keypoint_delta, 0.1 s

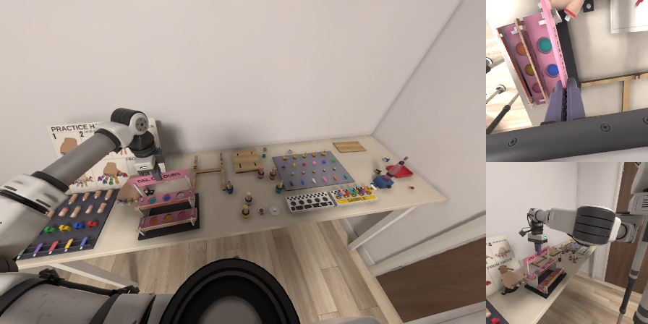R -305 451 379, -3 100 0, -20 -1 98, 3. Base. Head -10 45. Camera 627, 0 71 71, 100 0 0

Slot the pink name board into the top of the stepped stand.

R502505501495499503496500494 B500500500
